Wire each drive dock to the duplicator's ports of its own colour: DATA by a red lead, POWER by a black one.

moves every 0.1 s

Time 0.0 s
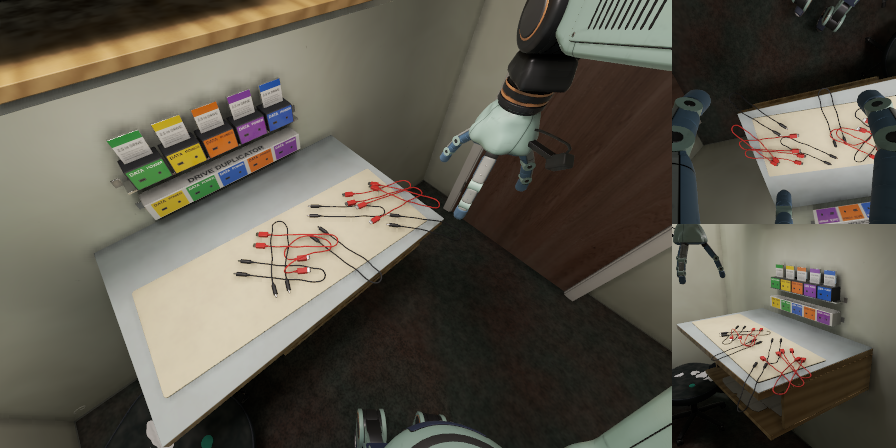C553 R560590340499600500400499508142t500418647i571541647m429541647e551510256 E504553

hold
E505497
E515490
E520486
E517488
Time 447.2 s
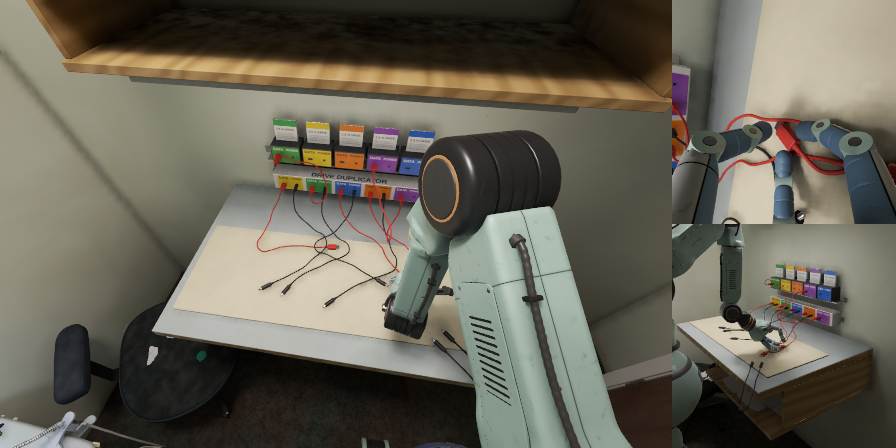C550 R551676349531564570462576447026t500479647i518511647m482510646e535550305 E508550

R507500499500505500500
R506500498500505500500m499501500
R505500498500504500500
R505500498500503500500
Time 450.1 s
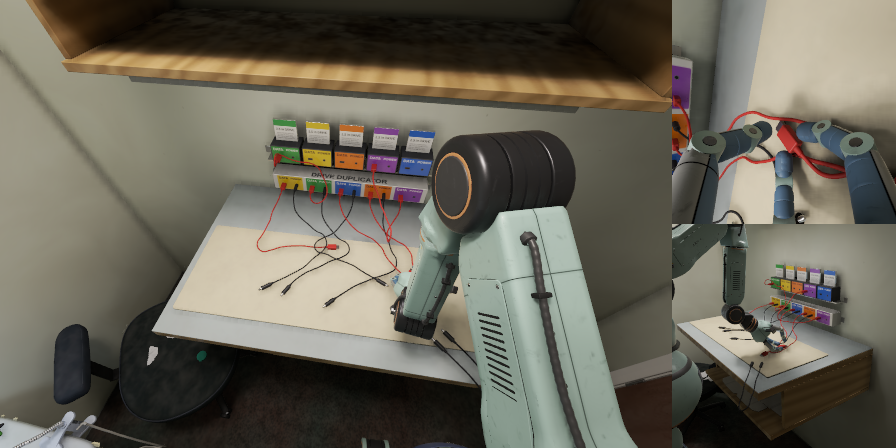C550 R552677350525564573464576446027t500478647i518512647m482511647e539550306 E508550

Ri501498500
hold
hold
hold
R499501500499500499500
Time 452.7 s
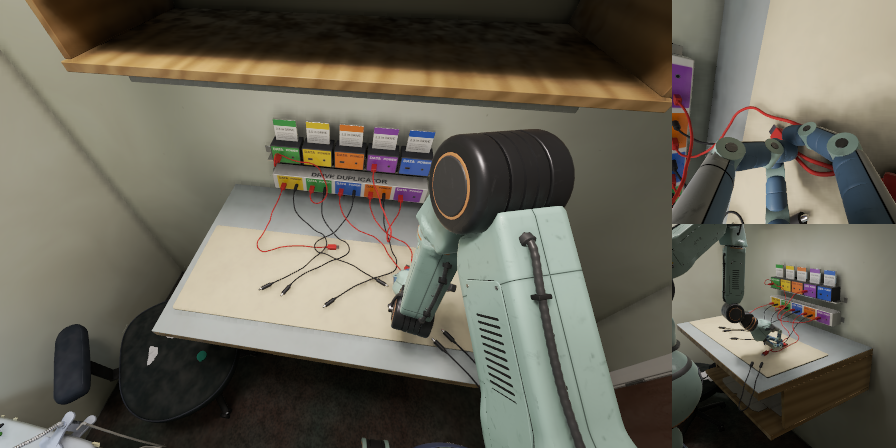C550 R551676350526564572465576446000t500505635i510501643m494493641e538549306 E508550

R495491496m493508506
R495486496
R496483497
R498488498m502506500
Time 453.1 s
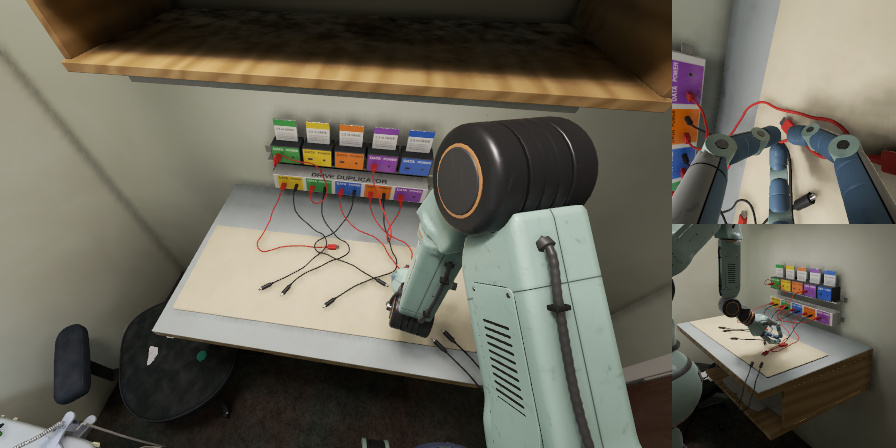C550 R549670349526564572465576446009t500488646i511506646m487501646e537544302 E508550

hold
hold
R499500497499500498500t500495500i505503500m496504500
R497500494498500496500t500491500i508505500m493505500
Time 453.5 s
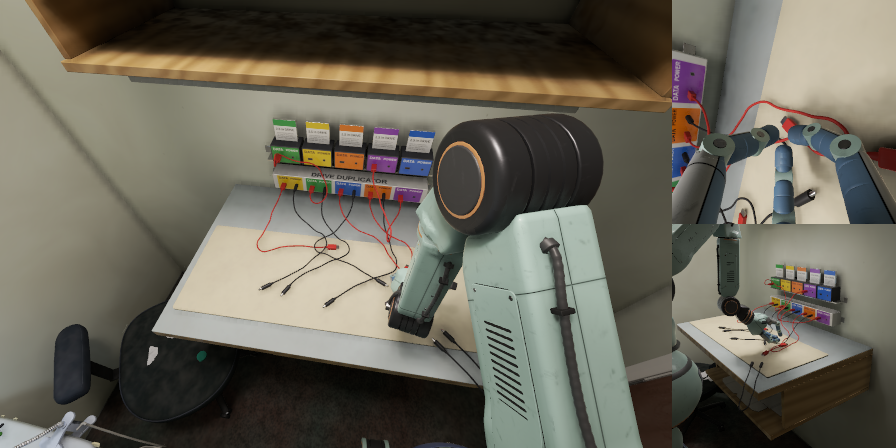C550 R549669348527564572466576445014t500484646i513507646m487507646e536543300 E508550

R496501493498500496500
R497502492498500496500t500496500
R497501492498500495500
R497501493498500495500
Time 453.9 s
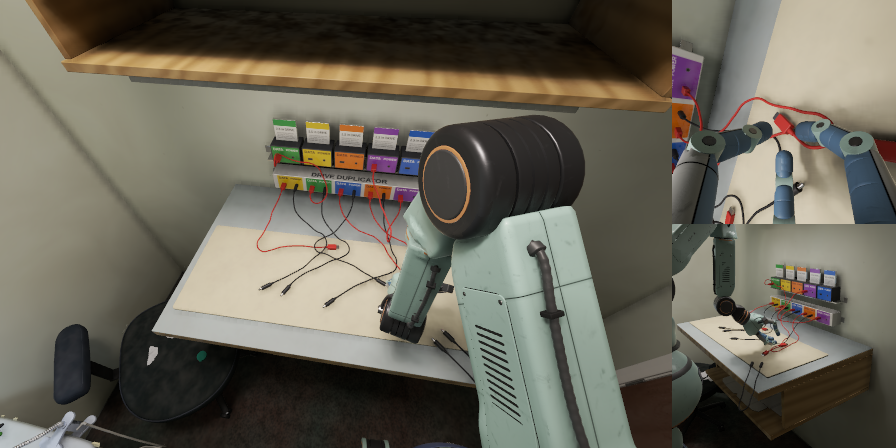C550 R548670344532564570472577442026t500479646i518511646m482511646e532543300 E508550

hold
R500500499
hold
hold
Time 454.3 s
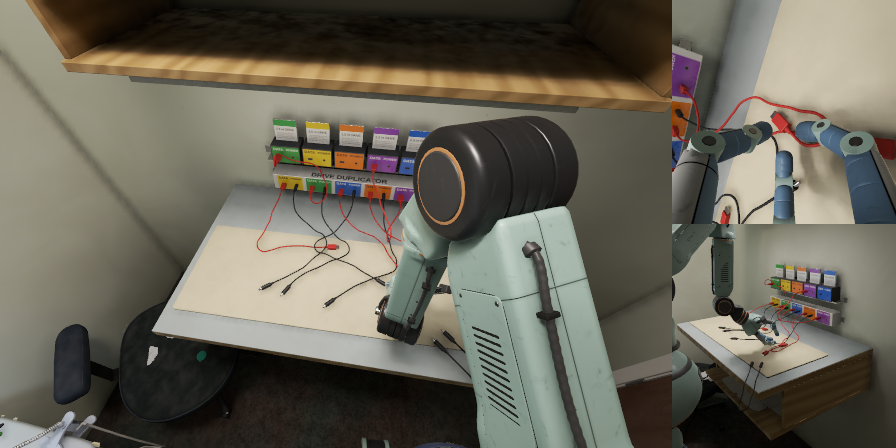C550 R547670344533564569473577442027t500479646i518511646m482511646e531543300 E508550

R502503510500498500500
R504505519500496500500
R504507521500496500500
R503508518500497500500
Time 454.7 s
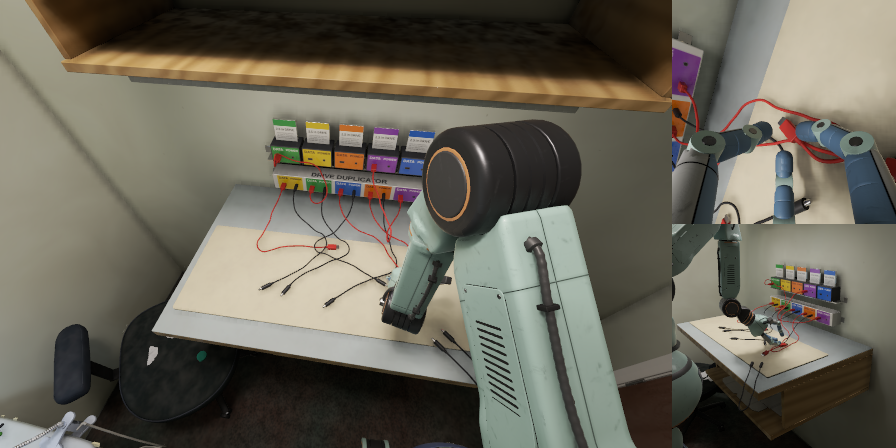C550 R549672350530564571475577441027t500479646i518511646m482511646e534545302 E508550

R502509514
R502510509
R501510504
R500508502
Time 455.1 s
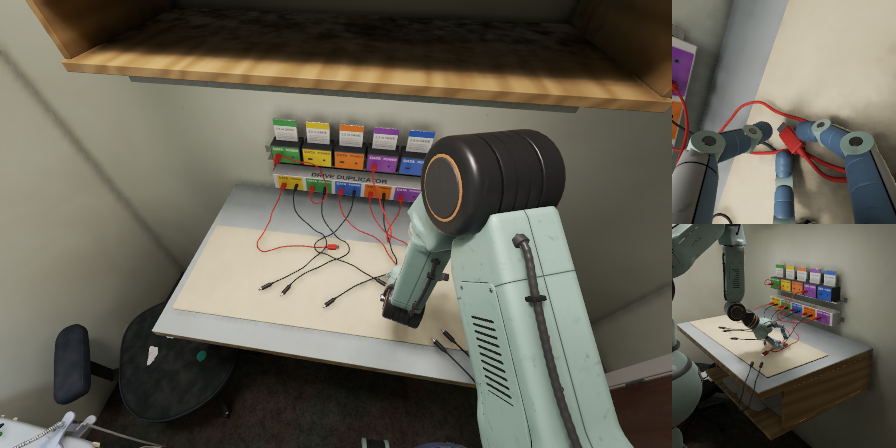C550 R549676354529564571476577440027t500479646i518511646m482511646e536549305 E508550

R500506500
R500505499
R500503500
R500502500
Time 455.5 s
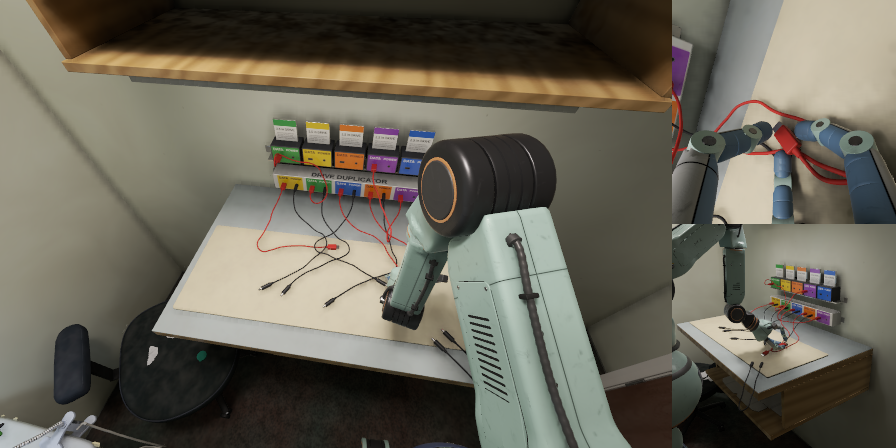C550 R549678354529564571476577441026t500479646i519510646m482509646e535551306 E508550

Ri500501501m499502501
Rm499503501
Ri500502501
Rm499504501
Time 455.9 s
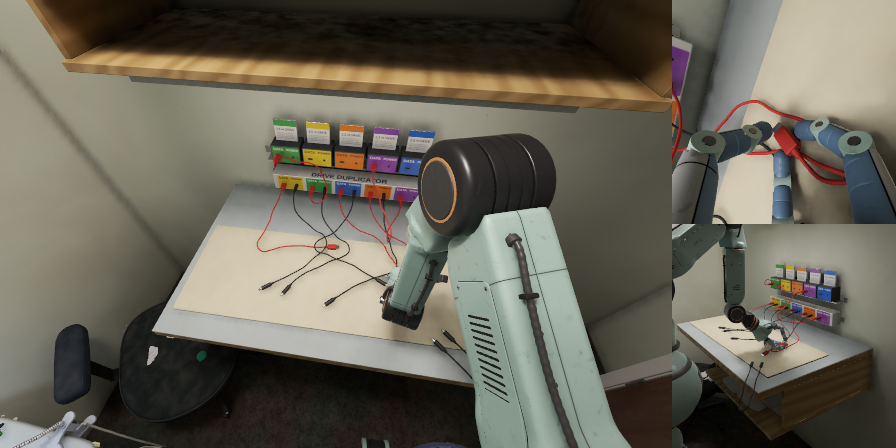C550 R549678354529564571476577441026t500479646i519509647m482509646e535551306 E508550

R500503500m499504502
R500504500i500503500m499505502
hold
Rm499507502
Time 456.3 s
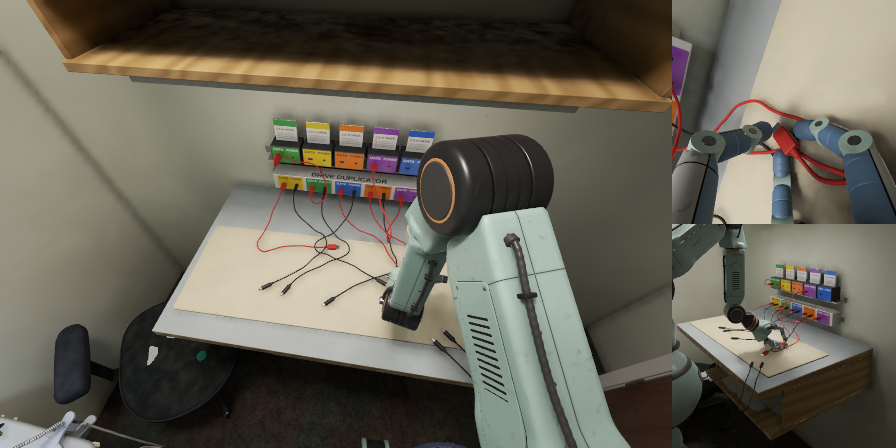C550 R549678354529564571476577441025t500479646i519508646m482508646e535551307 E508550

Ri499505501
Rm499508502
Ri499506501
Rm499509502
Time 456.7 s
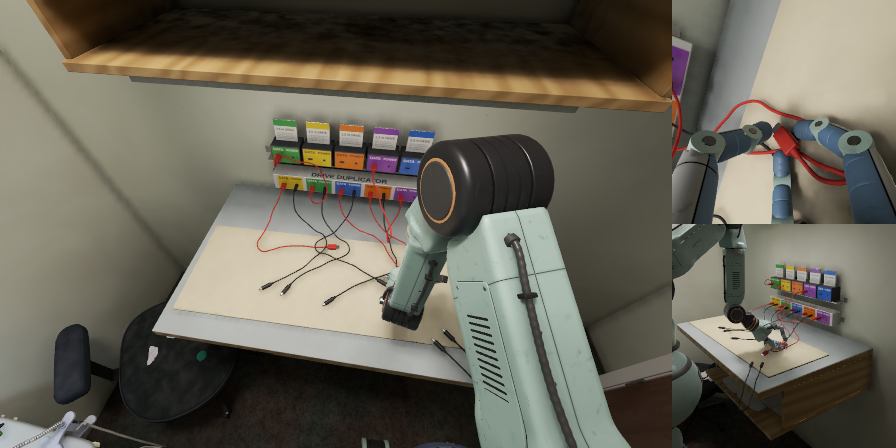C550 R549678354529564571476577441025t500479646i519509646m482508646e535551307 E508550

Ri499507501
Rm498510502
Ri499507501m498510503
Ri499507501m498511503
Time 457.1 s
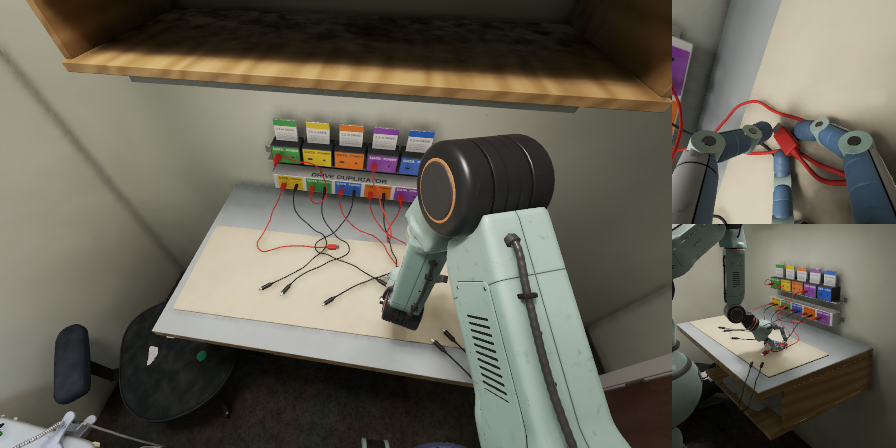C550 R549678354529564571476577441025t500479646i519509646m482509646e535551307 E508550

Ri499508501
hold
Rm498511502
Rm498512502
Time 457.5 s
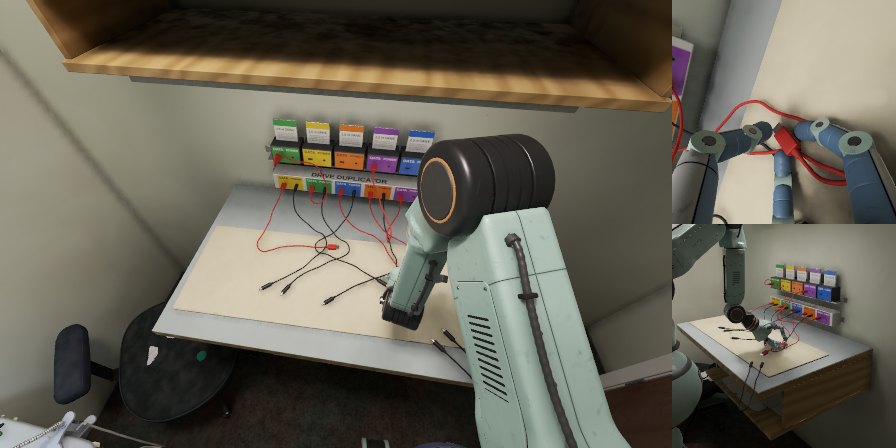C550 R549678354529564572476577441026t500479646i518510647m482509646e535551307 E508550

Ri499508501
Rm497512502
hold
Rm497513502
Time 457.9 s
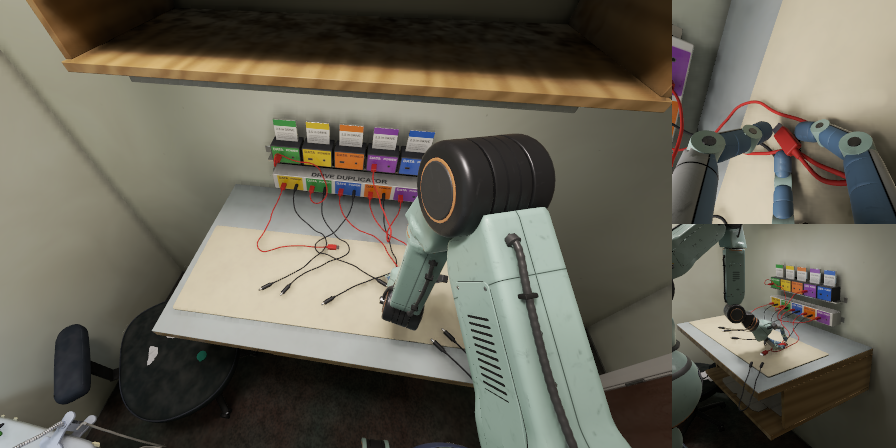C550 R549678354529564571476577441026t500479646i518510646m482509646e535551307 E508550

hold
Rm498513503
hold
Ri501508501
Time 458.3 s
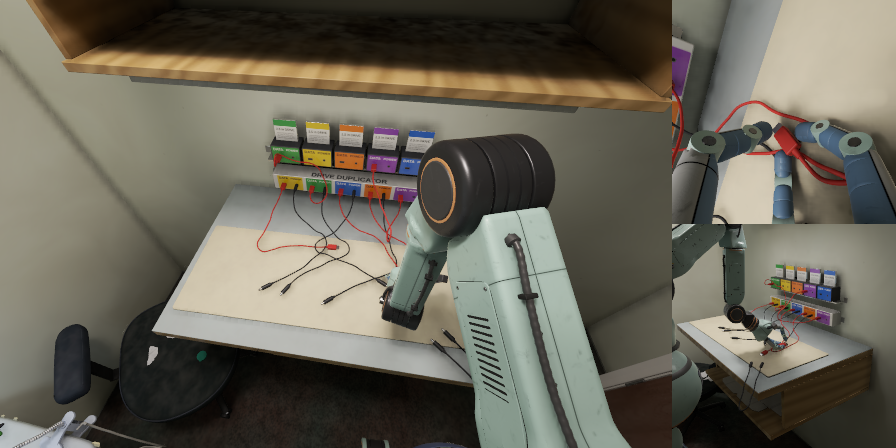C550 R549678354529564571476577441026t500479646i517511646m482509647e535551307 E508550

Rm497514502
hold
hold
Ri502507502
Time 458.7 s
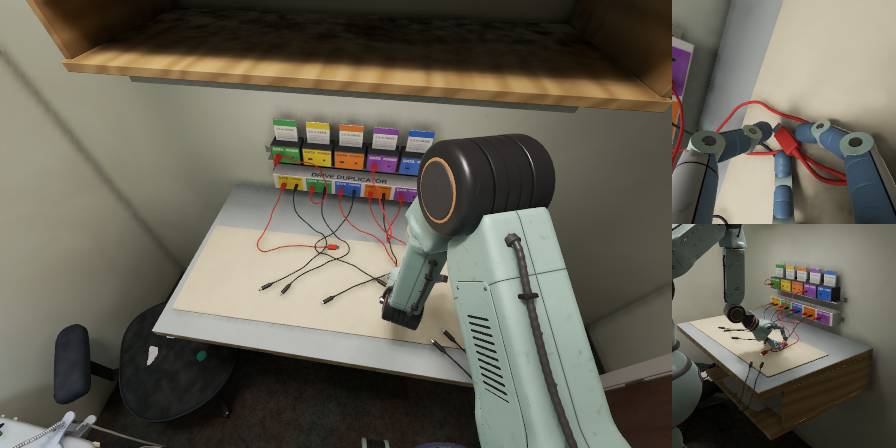C550 R549678354529564571476577441026t500479646i517511646m482510646e535551307 E508550

hold
Rm497515502
hold
Ri503507503m497515503
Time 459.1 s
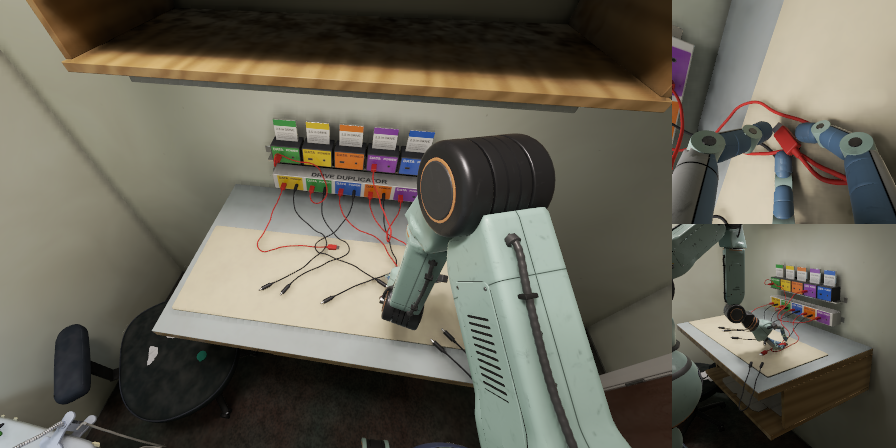C550 R549678355529564571476577441026t500479646i517511646m482510646e535551307 E508550

R500505500
hold
Ri504506502
hold
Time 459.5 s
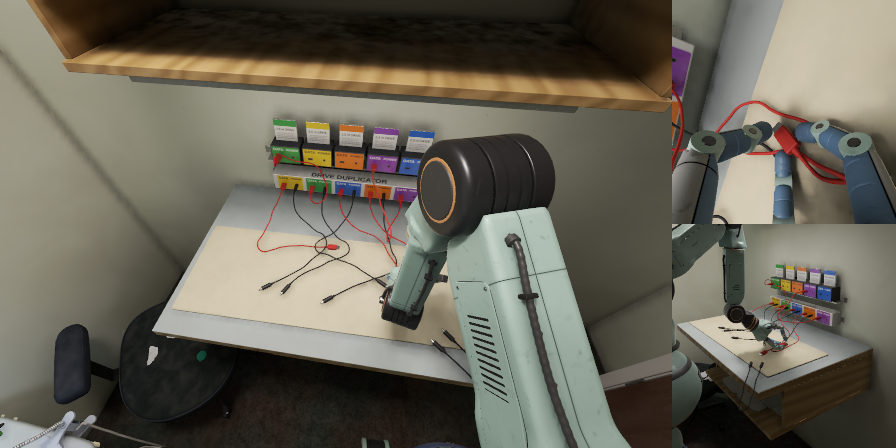C550 R549678355529564571476577441026t500479646i517511647m482510647e535551307 E508550

Rm496516502
Ri505506502
hold
hold
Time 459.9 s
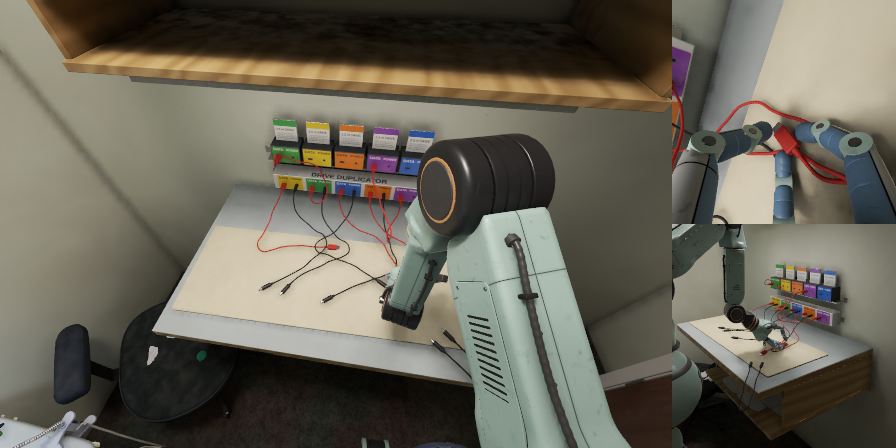C550 R549678355529564571476577441026t500479646i517511646m482510646e535551307 E508550

Rm496516503
Ri505506503
hold
Ri506506503
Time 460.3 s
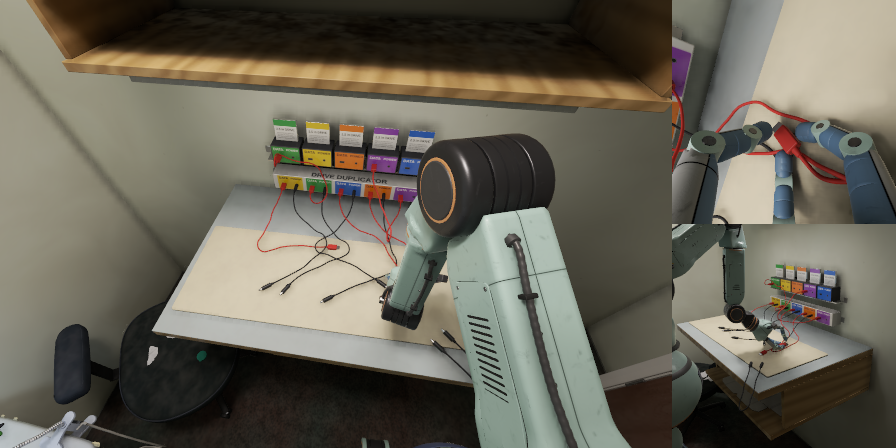C550 R549678355529564571476577441026t500479646i518511647m482510646e535551307 E508550

hold
Rm495517503
Ri506505502
Rt500505500i498499501m503504502
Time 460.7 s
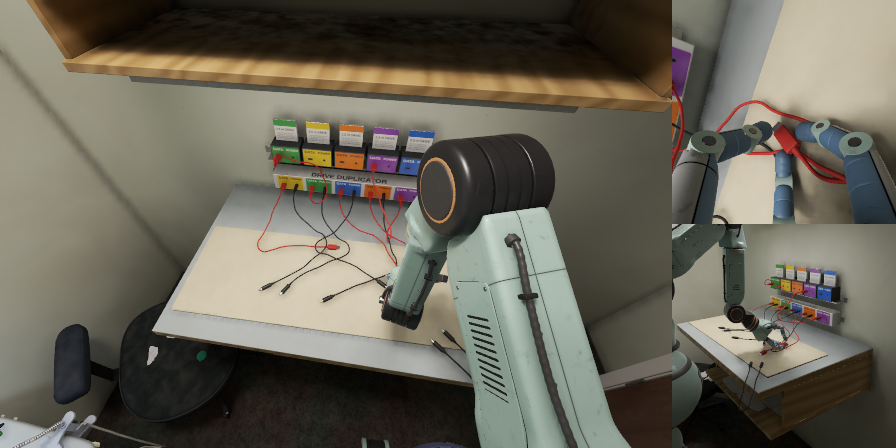C550 R549678355529564571476577441026t500479646i518511647m482510646e535551307 E508550

Ri497497500m504499500
Rt500505500i496498500m505498500
Rt500505500i494498499m506499500
Rt500502500i496500500m502502500
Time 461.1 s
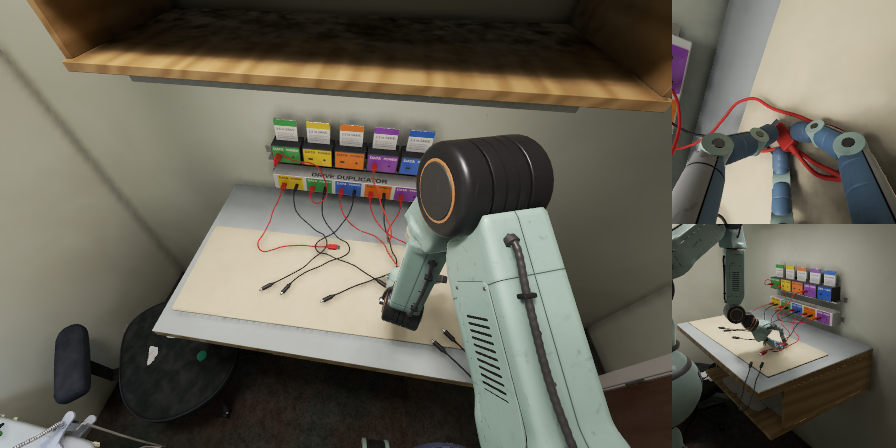C550 R549678354529564571476577441016t500486646i515507647m484506647e535551307 E508550

Rt500506497i490496495m511497495
Rt500515492i479490487m522491487
Rt500521487i471485479m531486479
Rt500518489i471487479m531486478
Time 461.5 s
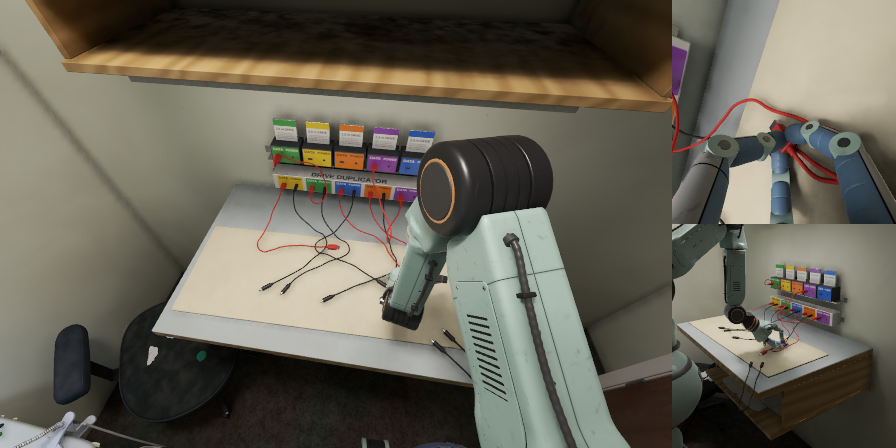C550 R549679354529564571476577441006t500494642i512503645m486504645e535552307 E508550

Rt500515490i472488480m530487479
Rt500514491i473489481m529487480
Rt500513492i474489482m528488481
Rt500512492i475490483m528488482
Rm527489482
